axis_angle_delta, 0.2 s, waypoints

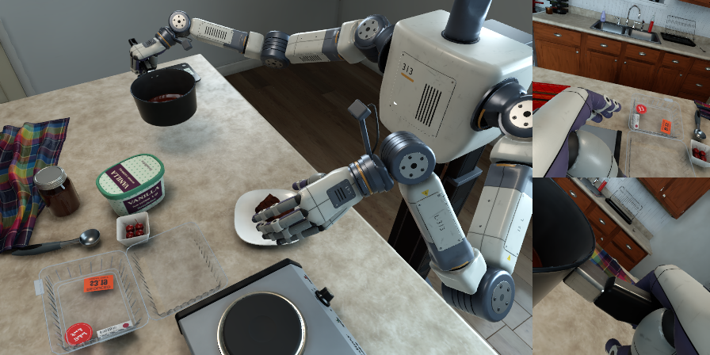R 629 -689 165, 39 -4 -92, 92 8 39, 0, tips 11 22 123, 20 36 72, 6 38 67, -9 34 62, -17 25 91. L 585 120 309, 37 -67 -65, -91 -41 -10, 96, tips 15 12 123, 21 -106 124, 4 -106 125, -13 -107 122, -28 -104 102. Base. Camera 836 511 815, -36 -63 -69, -87 50 0

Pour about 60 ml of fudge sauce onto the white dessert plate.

right position: 0.4 2.9 0.4; rotation: 0.71 -0.14 0.69 2.2; gripper: 0.1; thumb: 0.1 -0.1 0.0; index: 0.0 0.1 -0.3; middle: 0.0 0.2 -0.6; ring: 0.0 0.2 -0.6; little: 0.1 0.0 0.0
left position: -0.1 0.1 0.1; rotation: -0.90 -0.41 -0.17 0.1
base: 0.0 0.0 0.0
